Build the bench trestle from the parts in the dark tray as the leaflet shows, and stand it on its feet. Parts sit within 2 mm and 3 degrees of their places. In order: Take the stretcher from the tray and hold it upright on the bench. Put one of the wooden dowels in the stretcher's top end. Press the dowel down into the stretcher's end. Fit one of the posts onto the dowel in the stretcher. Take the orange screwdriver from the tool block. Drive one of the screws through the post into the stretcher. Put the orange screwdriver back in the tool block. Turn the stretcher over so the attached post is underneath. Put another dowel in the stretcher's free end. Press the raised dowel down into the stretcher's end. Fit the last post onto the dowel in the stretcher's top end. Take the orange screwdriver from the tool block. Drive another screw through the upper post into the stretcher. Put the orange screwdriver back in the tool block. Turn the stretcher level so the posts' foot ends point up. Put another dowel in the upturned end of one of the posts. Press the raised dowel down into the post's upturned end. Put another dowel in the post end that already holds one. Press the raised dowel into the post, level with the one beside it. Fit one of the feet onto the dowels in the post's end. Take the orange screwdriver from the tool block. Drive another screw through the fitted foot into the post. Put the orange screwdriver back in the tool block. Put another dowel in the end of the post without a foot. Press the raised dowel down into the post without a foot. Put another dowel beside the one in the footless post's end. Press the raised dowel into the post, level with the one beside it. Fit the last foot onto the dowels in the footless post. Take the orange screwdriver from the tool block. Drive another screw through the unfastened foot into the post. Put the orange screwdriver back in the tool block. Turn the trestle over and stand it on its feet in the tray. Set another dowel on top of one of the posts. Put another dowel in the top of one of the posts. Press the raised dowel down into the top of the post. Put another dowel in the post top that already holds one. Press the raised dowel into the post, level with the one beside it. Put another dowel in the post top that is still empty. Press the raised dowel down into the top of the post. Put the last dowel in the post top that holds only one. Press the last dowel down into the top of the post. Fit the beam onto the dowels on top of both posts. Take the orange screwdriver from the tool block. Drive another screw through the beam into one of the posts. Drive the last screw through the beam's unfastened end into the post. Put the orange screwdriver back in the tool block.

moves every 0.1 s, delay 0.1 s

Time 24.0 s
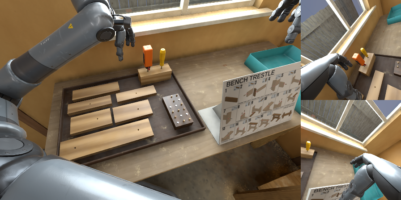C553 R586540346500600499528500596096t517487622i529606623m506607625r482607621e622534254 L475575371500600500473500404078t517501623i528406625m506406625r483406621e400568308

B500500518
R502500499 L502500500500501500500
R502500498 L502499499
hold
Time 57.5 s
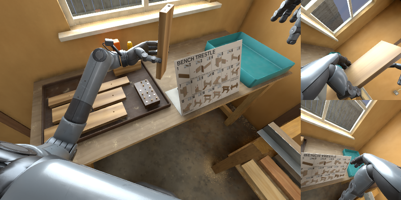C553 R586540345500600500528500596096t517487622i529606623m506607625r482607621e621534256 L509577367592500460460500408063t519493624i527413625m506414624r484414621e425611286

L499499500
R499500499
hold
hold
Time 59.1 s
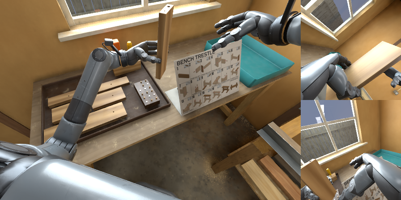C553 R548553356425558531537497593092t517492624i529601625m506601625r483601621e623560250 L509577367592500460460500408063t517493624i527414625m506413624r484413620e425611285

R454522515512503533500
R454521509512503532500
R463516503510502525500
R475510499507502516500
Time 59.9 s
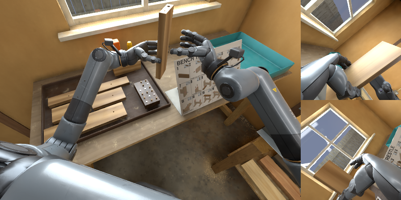C553 R523561361409499542542501591092t517492624i529601625m506601625r483601621e603596251 L509577367592500460460500408063t517493624i527414625m506413624r484413620e425611286

hold
hold
hold
R495499502501499499500
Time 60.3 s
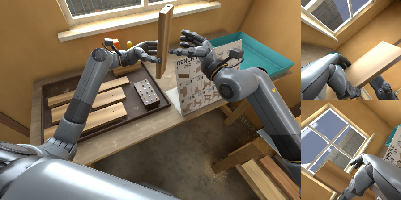C553 R524562361409498542542501591092t517492624i529601625m506601625r483601621e603596251 L509577367592500460460500408063t517493624i527414625m506413624r484413620e425611285

R489498505
R484497507501499500500 Li498528496r500508500
R481497508501499500500
R481498508
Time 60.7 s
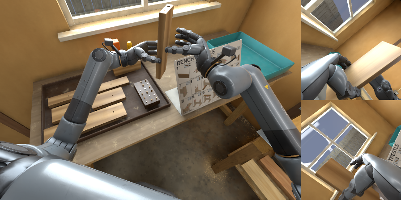C553 R518561363409498541541499591092t517492624i529601625m506601625r483601621e600596255 L509577367592500460460500408063t517493624i527414625m506413624r484413621e425611285

R482499508 Li498528496r499508500
R486499506 Li498528496r499507500
R490500504 Li498528496r499507500
Li498528496r499507500
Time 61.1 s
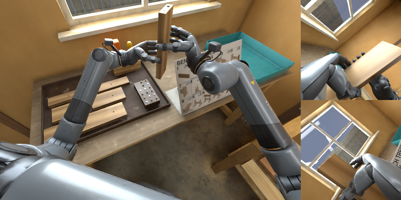C553 R512560367409498540540499591092t517492624i529601625m506601625r483601621e594598260 L509577367592500460460500408063t517493624i527414625m506413624r484413621e426611285

Li498528496r499507500
Li498528496r499507500
Rt500505500i500495500m500495500r500495500 Li498528496r499507500
Li498528496r499507500
Rt500505500i500496500m500495500r500495500 Li498528496r499507500
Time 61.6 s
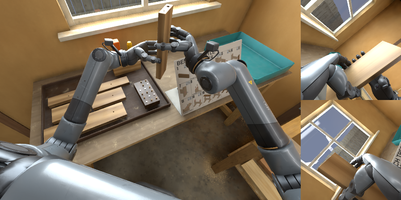C553 R511560367409498541541499591086t517495624i528598625m506599625r483598621e593599261 L509577367592500460460500408063t516493624i527414625m506413624r484413621e425611285

Rt500504500i500496500m500495500r500495500 Lt506450487i498528496r499507500
Rt500504500i500496500m500495500r500495500 Li498528496r499507500
Rt500504500i500496500m500495500r500495500 Li498528496r499507500
Rt500504500i500496500m500495500r500495500 Li498528496r499507500
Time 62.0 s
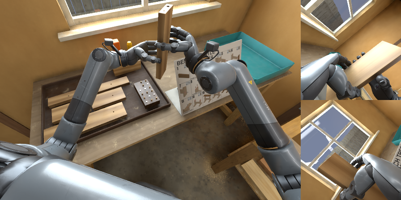C553 R511560367409498541541499591075t517501624i528593625m506592625r483592621e593599261 L509577367592500460460500408063t517493624i527414625m506413624r484413621e425611285

Rt499504500i500496500m500495500r500495500 Li498528496r499507499
Rt499504500i500496500m500495500r500495500 Li498528496r499507499
Rt500504500i500496500m500501500r500501500 Li498528496r499507500
Rt501500500i500501500m500499500r500499500 Li498527496r499508500
Rt501518499i499491500m500494499r500497500 Li498527496r499508500
Rt502536495i499480499m500488499r500495500 Li498527496r499507500
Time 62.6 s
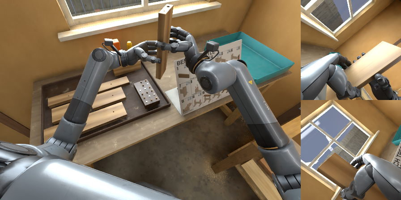C553 R511560367409499541541499591066t517506624i527589625m506589625r484589621e593599261 L509577367592500460460500408063t517493624i527414625m506413624r484413621e425611285

Rt503548489i498472497m500484498r501492500 Li498527496r499507500
Li498528496r499507500
Rt504548487i498471495m500482497 Li498527496r499507500
Li498527496r499507500
Li498527496r499507500
Ri498472496 Li498527496r499507500
Lt503473497i499514499m500509499r500504500
Lt500501500i500501500m500501500r500501500
Li500499500m500499500r500499500
Lt500501500i500498500m500498500r500498500
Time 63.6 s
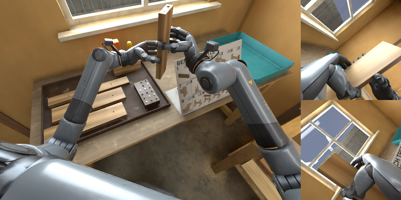C553 R511560367409499540541499591063t516507624i527587625m506587625r484588621e593599261 L509577367592500460460500408065t516495624i527414625m506413625r484413621e426611285

L500500499t501500500i500498500m500498500r500497500
Lt501501500i500497500m500497500r500497500
Lt501508499i501492500m500492500r499492500
Lt500511500i501487500m500487500r499488500
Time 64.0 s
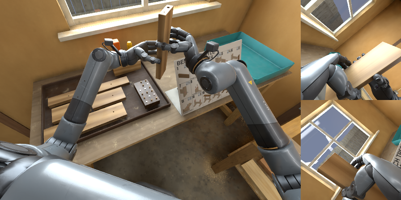C553 R511561367409499541541499591063t515507624i527587625m506587625r484588621e593599261 L509577367592500460460500408071t517497623i528410625m506410625r483409621e425611285

Rt506549487m500483497 Lt500511499i501488499m500486500r499486500
Lt500506500i501493499m500492500r499492500
Lt500502500i500499500m500499500r500498500
Li500501500m500502500r500503500
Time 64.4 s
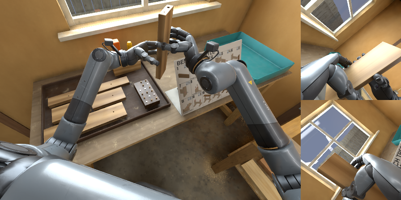C553 R511561367409499541541499591063t515507624i527587625m506587625r484588621e593599261 L509577367592500460460500408096t517509623i529398625m506396625r482395621e425611285

L497500501
L492499503t500499500i500501500m500501500
L484499506
Rt507549487 L476500510
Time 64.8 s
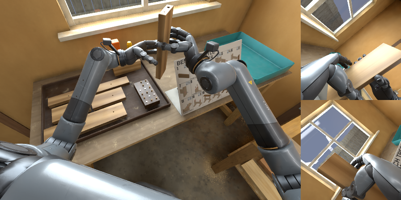C553 R511561367409498541541499591063t515507624i527587625m506587625r484588621e593599261 L508577368592500460460500408094t517509623i529399625m506397625r482398621e425611286

L474500511
L478500509
L484500506
R500499499 L492500503
